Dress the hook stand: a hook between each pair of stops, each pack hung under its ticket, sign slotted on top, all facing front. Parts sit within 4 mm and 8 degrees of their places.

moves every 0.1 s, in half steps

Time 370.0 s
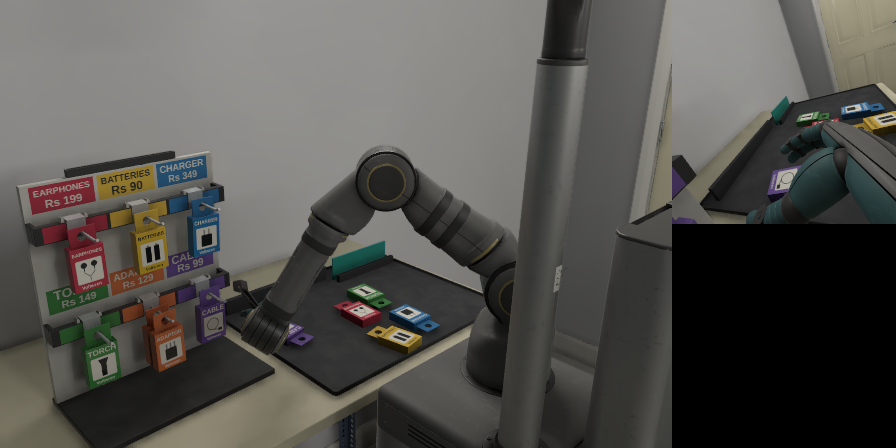C520 R465642527444544570578500563066t513500604i518578605m503578606e518563478

R578498617463506468500
R580500620464504469500
R584502622466504471500
R586506621467502472500
R589508618469502476500
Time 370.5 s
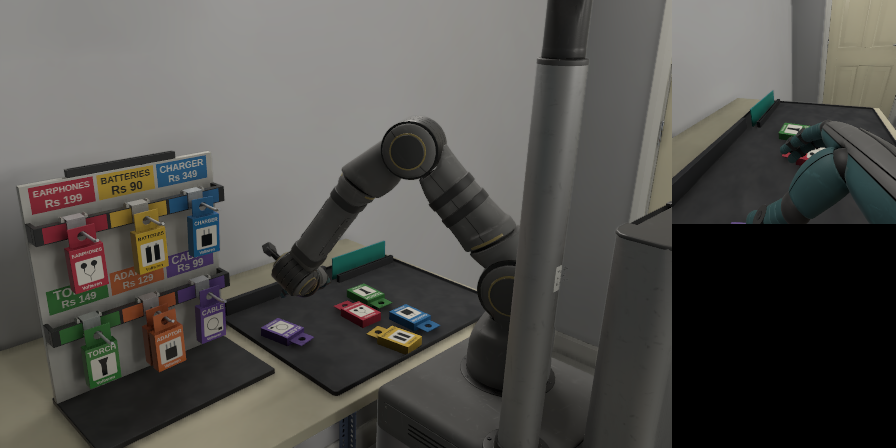C520 R482643551458571557579498561066t513500604i518578605m503578606e530554489

R589510615470500477500
R593510613472500479500
R594514612473498480500
R597516609476498481500
R599520605477496482500
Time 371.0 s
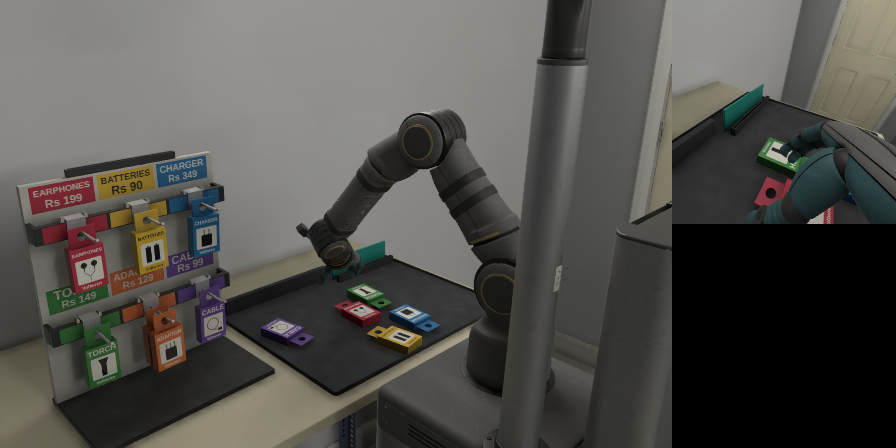C520 R502646574469586541579498561066t513500604i518578605m503578606e538552499

R601524601478496484500
R598532594478494487500
R580550573483494490500
R553562547490496493500
R527552522495498496500
